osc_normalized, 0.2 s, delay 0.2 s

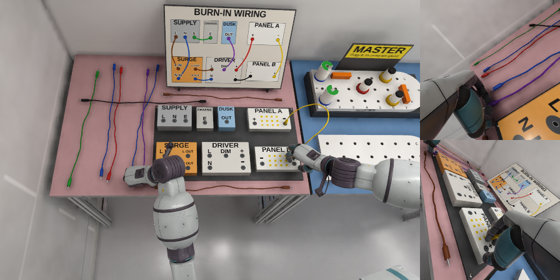R 519 -334 51, 13 -9 -99, 92 39 9, 27, tips 21 35 153, 35 82 155, 9 83 155. L 613 271 -7, -1 1 -100, -26 -96 -1, 0, tips 24 -45 132, 27 -70 135, 9 -56 79. Base. Camera 216 197 1201, 38 -18 -91, -28 -96 7

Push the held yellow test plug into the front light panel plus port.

[0.000, 0.000, 0.000, 0.000, 0.000, 0.000, 0.52, -0.001, 0.019, 0.002, -0.009, 0.001, 0.001, 0.003, -0.016, 0.001, 0.000, 0.000, 0.000, 0.000, 0.000, 0.000, 0.99, 0.000, 0.000, 0.000, 0.001, 0.008, -0.004, 0.000, 0.000, 0.000, 0.000, 0.000, 0.000]
